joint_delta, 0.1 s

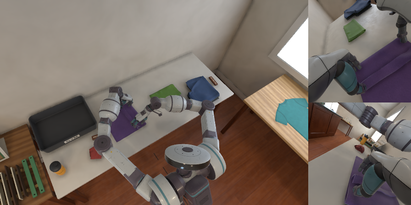R joints 108 46 -72 110 105 -53 -33, 672 4 47, 1 25 -97, 4 97 25, 55, tips 22 20 153, 30 96 154, 6 96 155. L joints 126 21 -88 63 106 -75 -47, 889 7 47, -1 22 -97, -3 97 22, 56, tips 22 -20 153, 30 -96 155, 6 -96 155. Torso joints 272. Base. Camera 50 409 1546, 41 -36 -84, -56 -83 8

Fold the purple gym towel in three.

R482501509501508520483500t500499500i500500500m500500500 L505499491498490486503501t500500500m500500500 B500500500
